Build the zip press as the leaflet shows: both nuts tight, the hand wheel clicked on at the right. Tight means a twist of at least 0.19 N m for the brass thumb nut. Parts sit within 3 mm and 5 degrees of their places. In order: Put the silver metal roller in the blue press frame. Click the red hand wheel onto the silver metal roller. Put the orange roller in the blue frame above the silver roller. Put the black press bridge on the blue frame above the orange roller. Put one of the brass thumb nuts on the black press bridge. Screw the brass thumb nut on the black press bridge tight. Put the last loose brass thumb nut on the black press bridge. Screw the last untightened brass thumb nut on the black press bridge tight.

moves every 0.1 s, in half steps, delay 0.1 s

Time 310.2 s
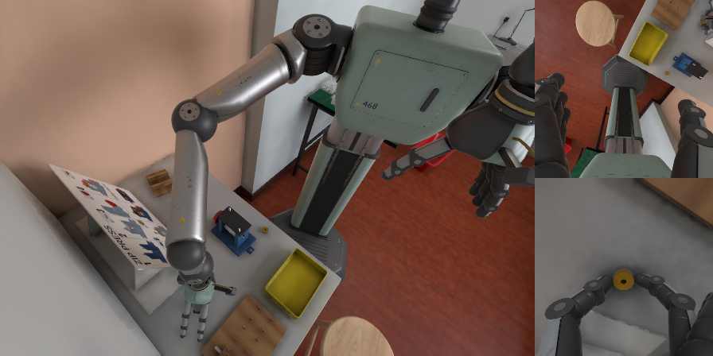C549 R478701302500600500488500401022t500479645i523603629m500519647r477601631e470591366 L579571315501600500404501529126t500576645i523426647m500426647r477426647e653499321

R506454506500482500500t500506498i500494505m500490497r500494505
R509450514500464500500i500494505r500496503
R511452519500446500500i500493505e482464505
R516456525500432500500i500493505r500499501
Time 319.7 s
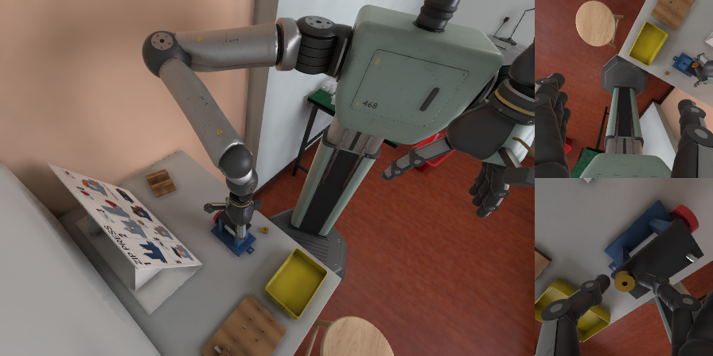C549 R499673345500600500478500598031t500475645i523603629m500524646r477601631e453568391 L579571315501600500404501529126t500576645i523426647m500426647r477426647e653499320

R504498502500502500500t500505500
R504498502500504500500t500505500m500495500
Rt500505500m500495500
R502496502t500503499i500499501m500495499r500502498
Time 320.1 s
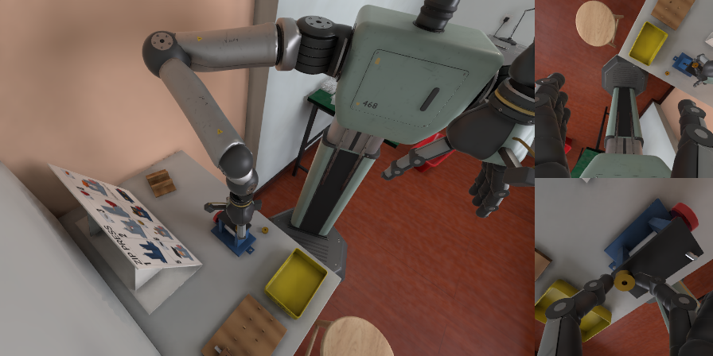C549 R499673345500600500480500598022t500480645i523603629m500520647r477600631e453568391 L579571315501600500404501529126t500576645i523426647m500426647r477426647e653499320

R502496504500510500500t500509496i500495504m500485494r500499500
R504498502500552502500t500515493i500494505m500477489r500497503
R504498502500594502500i500494505r500495504
R502496502500614500500t500516494i500494505m500477490r500495504
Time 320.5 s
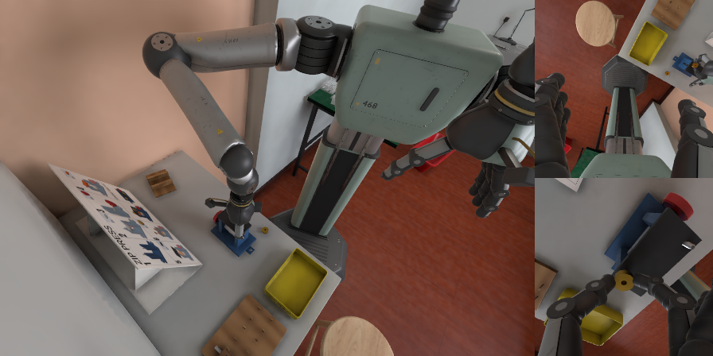C549 R500673345499600500506500600017t500482644i523598633m500517646r477597634e453569391 L579571315501600500404501529126t500576645i523426647m500426647r477426647e653499320

R502496502500618500500t500516494i500494505m500476490r500494504e500504502
R502496500500618500500i500493505m500475489r500495504
R502496500502618500500i500493504m500476489
R502496500502616500500i500495503m500476489r500496503e500500498
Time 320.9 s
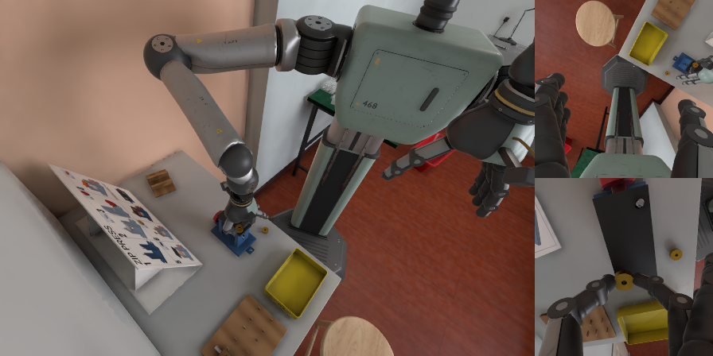C549 R500673345500600500581500559017t500482644i523591638m500517646r477590639e453570392 L579571315501600500404501529126t500576645i523426647m500426647r477426647e653499320

R502496500500616502500t500515494i500494503m500477490r500497502
R502496500500618502500t500514494i500493504m500478490r500499501
R502496500500618500500t500514495
R500496500500616500500t500513495i500495503m500479491
